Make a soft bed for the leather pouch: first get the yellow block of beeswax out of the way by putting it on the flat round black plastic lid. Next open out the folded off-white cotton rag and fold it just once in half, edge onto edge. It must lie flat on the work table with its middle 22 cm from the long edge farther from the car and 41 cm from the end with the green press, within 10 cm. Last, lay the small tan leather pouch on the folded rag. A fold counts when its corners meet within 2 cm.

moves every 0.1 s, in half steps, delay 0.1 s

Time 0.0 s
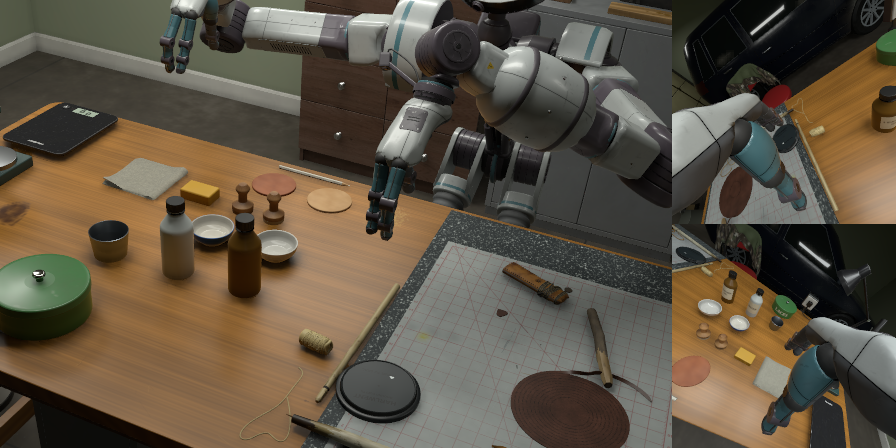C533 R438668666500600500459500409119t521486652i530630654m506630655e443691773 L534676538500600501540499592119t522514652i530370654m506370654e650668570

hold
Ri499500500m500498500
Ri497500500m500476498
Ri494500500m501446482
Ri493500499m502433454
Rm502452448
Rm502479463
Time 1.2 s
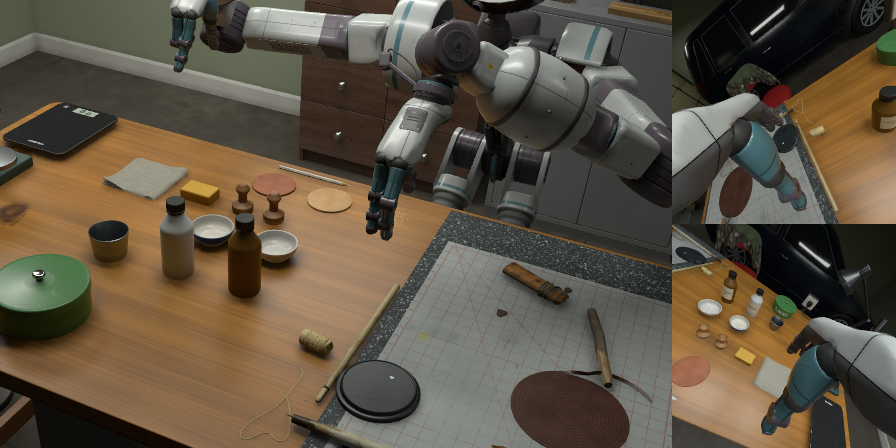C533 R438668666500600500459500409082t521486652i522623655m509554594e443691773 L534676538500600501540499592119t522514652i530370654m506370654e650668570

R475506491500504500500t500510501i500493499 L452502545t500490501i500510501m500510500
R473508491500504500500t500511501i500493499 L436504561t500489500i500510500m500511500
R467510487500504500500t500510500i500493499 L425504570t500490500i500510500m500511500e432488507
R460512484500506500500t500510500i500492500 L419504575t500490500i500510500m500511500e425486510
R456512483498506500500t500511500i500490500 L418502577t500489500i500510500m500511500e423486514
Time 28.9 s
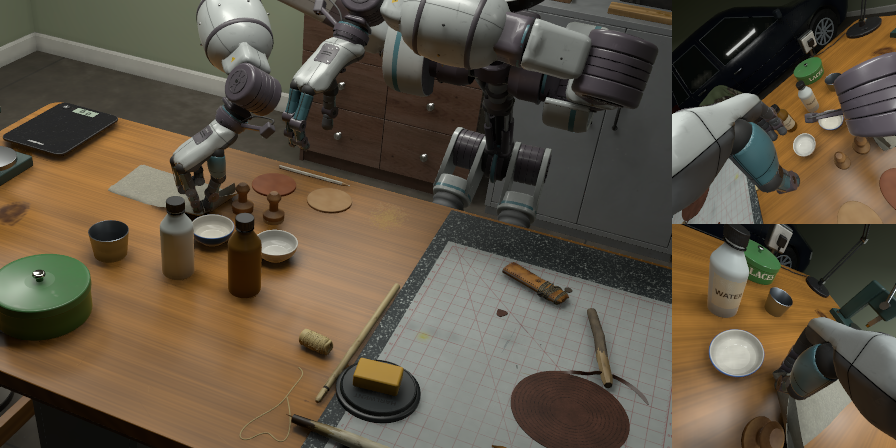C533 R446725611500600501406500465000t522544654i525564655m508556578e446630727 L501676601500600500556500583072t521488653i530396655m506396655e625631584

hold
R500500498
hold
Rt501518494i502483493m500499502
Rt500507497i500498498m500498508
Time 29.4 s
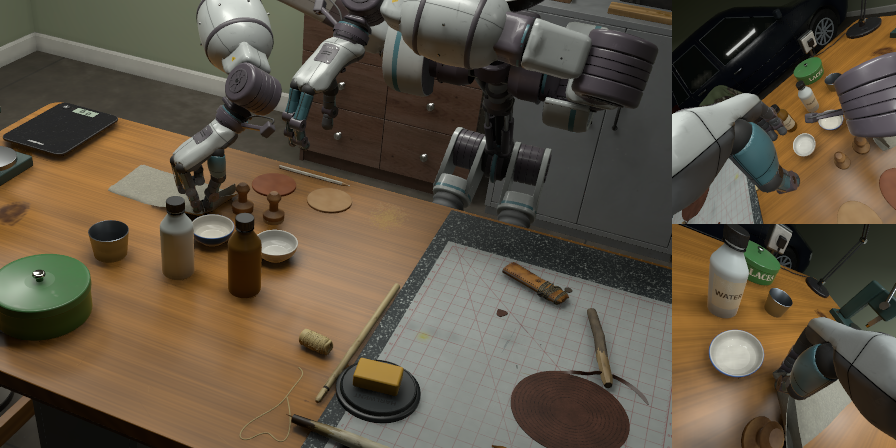C533 R446725611500600500407500465000t522544654i525564655m508556578e446630727 L501676601500600500556500583072t521488653i530396655m506396655e625631584

Rt500497499i498513501m500500510
Rt500493500i498514500m500500507
Rt500491501i498514500m500500507
Rt500495501i499506500m500499505
Ri500501500
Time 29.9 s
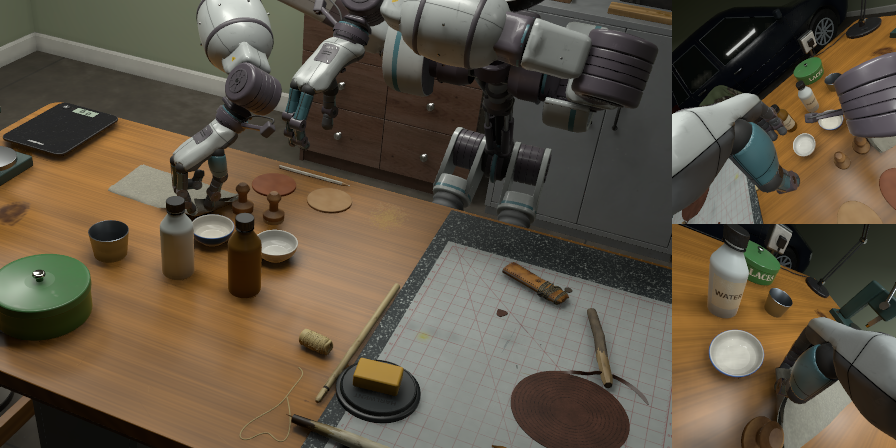C533 R446725611500600500407500465007t521539653i523578655m509555589e446630727 L501676601500600500556500583072t521488653i530396655m506396655e625631584

hold
hold
R512500501
R522498500
R528492495
R525488493
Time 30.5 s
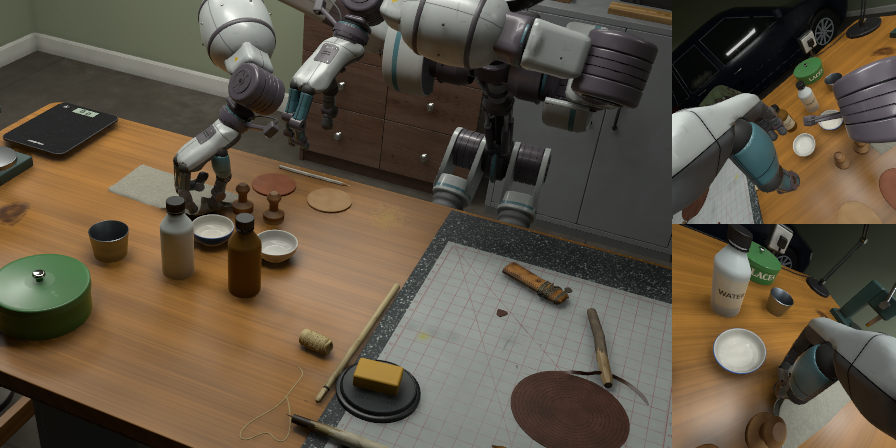C533 R448725611500600500407500464009t521537654i523579655m509554593e447630726 L501676601500600500556500583072t521488653i530396655m506396655e625631584

R519480492
R511470491
R501454492
R491444495500498500500
R477450508500490500500
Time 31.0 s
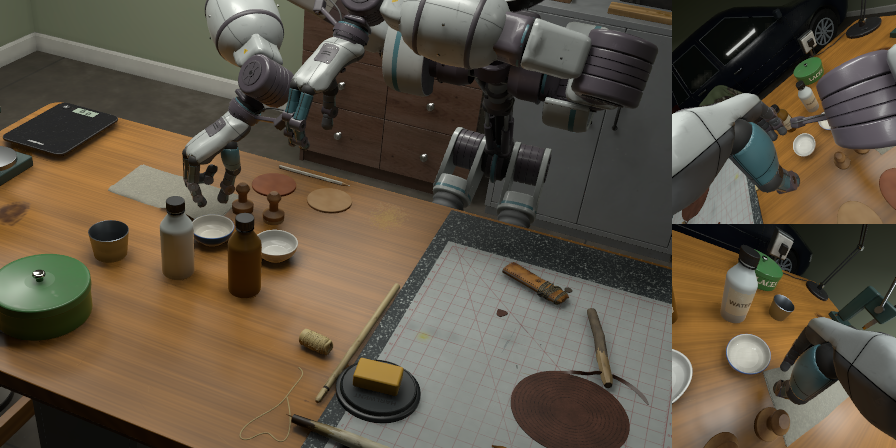C533 R452718609500600500407500465009t521537654i523579655m509554593e449626725 L501676601500600500556500583072t521488653i530396655m506396655e625631584

R464466522500480500500
R447480536498472500500
R436486545498466500500e473576603
R433490549498462500500e473594609
R435490549498462500500
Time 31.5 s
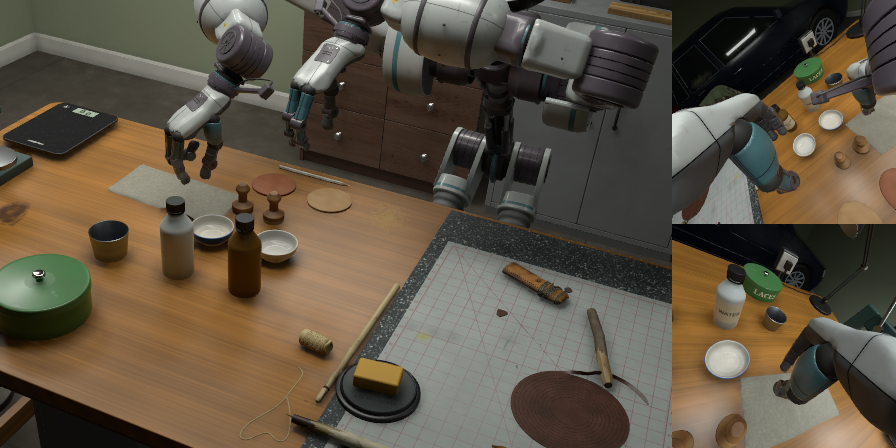C533 R442709615500600500415500447009t521537654i523579655m509554593e445634743 L501676601500600500556500583072t521488653i530396655m506396655e625632584

R437492549498464500500
R437498551500464502500
R437504553500462502500
R439510555500462502500
R442516556498462500500
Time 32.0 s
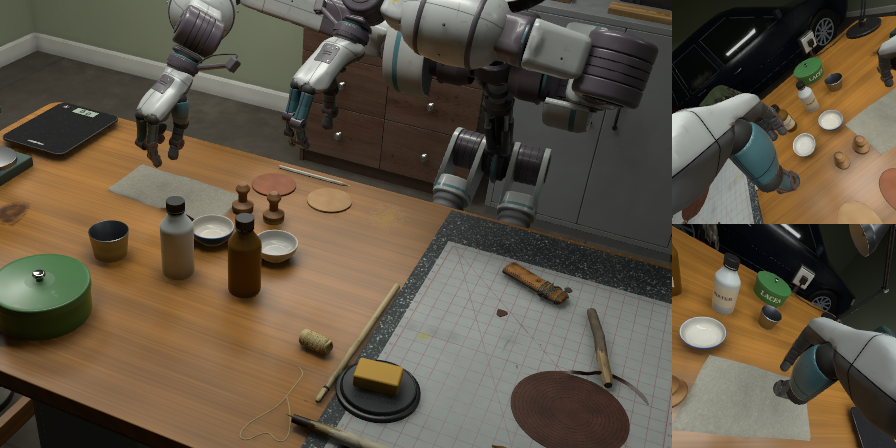C533 R425708629499600499437499422009t521537654i523579655m509554593e442662766 L501676601500600500556500583072t521488653i530396655m506396655e625632584

R443518554498464500500
R447520552500466502500
R455518547502470502500
R466514536502476502500
R476508525500484502500
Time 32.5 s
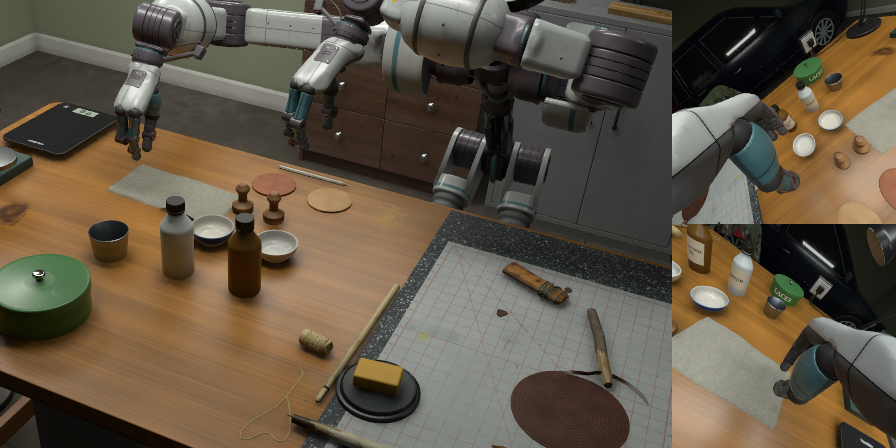C533 R411712643500600498465498406009t521537654i523579655m509554593e444693775 L501676601500600500556500583072t521488653i530396655m506396655e625632584

R487502513
R496502504502498500500
R500500500
hold
R500500500500500500500
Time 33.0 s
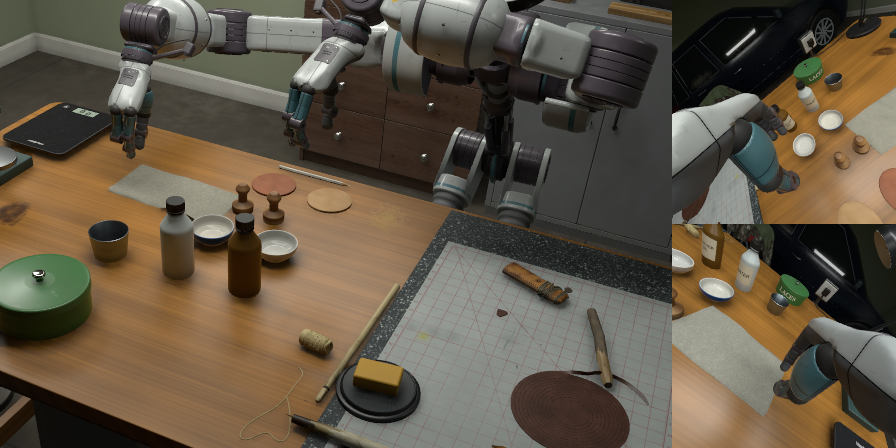C533 R408713646499600498472498404009t521537654i523579655m509554593e444697775 L501676601500600500556500583072t521488653i530396655m506396655e625632584

Rt500495501i500507502m500500505
Rt499480503i501521503m499505525
Rt500464502i500538501m497531551
Rt501460498i505538497m497558552
Rt501468495i506529495m499568534
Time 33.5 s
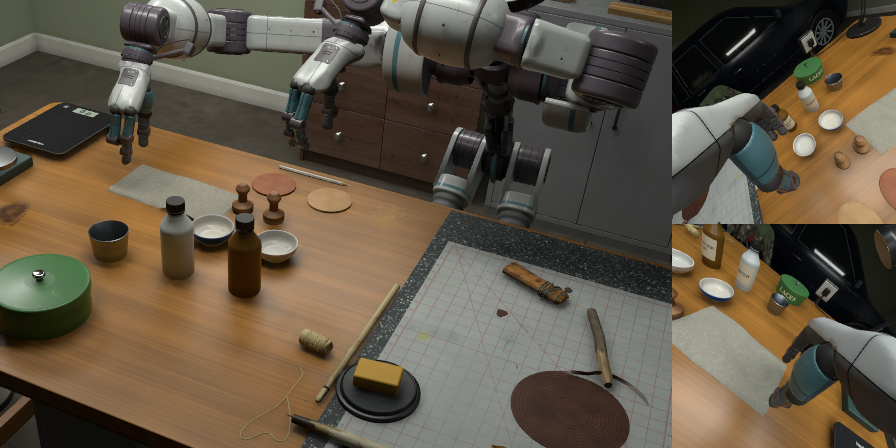C533 R408713646499600498472498404058t521510657i524608658m506569633e444697775 L501676601500600500556500583072t521488653i530396655m506396655e625632584

Rm500547511
Rm500523501
hold
Rt500503501i500499501m501500500 Lt500498500
R500502500t500508501i500492501m500495500 L488502505t500495500i500503500m500504500
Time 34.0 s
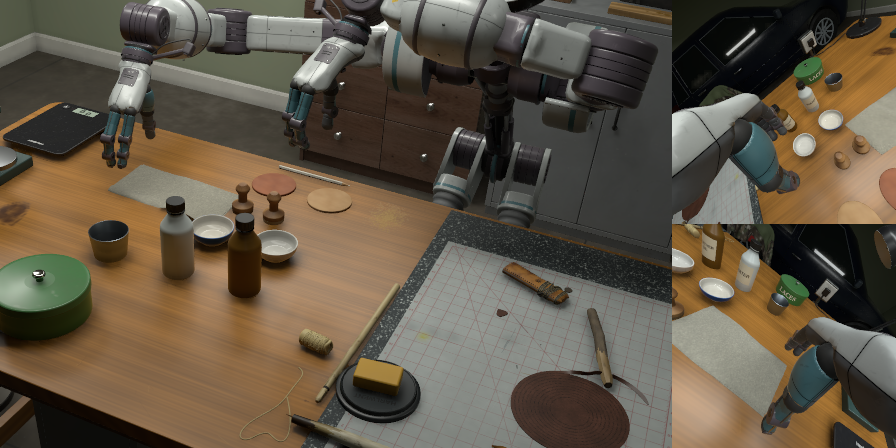C533 R408713646499600498472498404119t522487652i530629653m505629654e444697775 L501676601500600500556500583072t521488653i530396655m506396655e625632584

Rt500511501i500488501m500491500 L469506515t500492500i500507500m500507500
Rt500512500i500487500m500490500 L444512526t500489500i500510500m500510500e446496518
R498504500t500511500i500490500m500489500 L423516536t500489500i500511500m500511500e426498526
R498504500t500510500i500490500m500489500 L410518544t500501500i500501500m500501500e411502533
R498504500500502500500t500510500i500490500m500489500e500496502 L404520546498500502500t501493499i500506499m500503499e405506538
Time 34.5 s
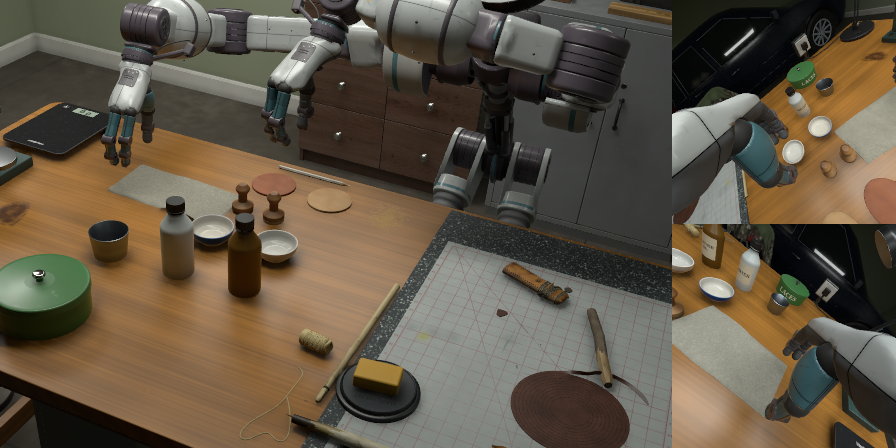C533 R408714646499600498472498404091t522503653i529613655m506616654e444697775 L488678607500600500556500583048t521476653i530407655m506408655e614631587

Rt500511500i500489500m500489500 L404520546t500501500i500503500m500502500e406508542
R500502500t500512500i500489500m500489500 L404524546t500497500i500505500m500505500e408510546
Rt500510500i500489500m500489500 L410538544t500499500i500501500m500501500
Rt500509500i500489500m500489500 L418554539498498502500t501486498i500508498m500504499
R500504500t500509500i501495500m500489500 L435576531t500500501i500501500m500502500
